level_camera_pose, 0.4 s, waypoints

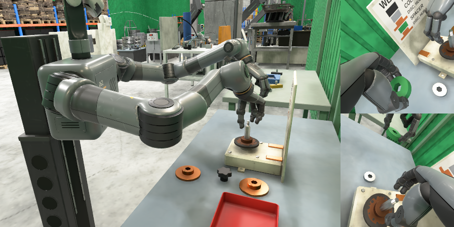R 272 344 833, 1 100 1, 81 -1 59, 55, tips 16 10 123, 27 82 124, 6 83 124, -13 41 67. L 353 299 1026, -1 100 0, -71 -1 70, 43, tips 16 -16 124, 26 -75 124, 6 -75 124, -13 -42 57. Base. Camera 501, -1 34 94, 100 4 0
R568586458501600501581499559055t500500500i500500500m500500500r500500500 L588575507499600500429499570043t500500500i500500500m500500500r500500500 B500500500

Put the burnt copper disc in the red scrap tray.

R568593458501600501580499560056 L588575507499600499428500570028t506461487i498520495m500520494r500499499
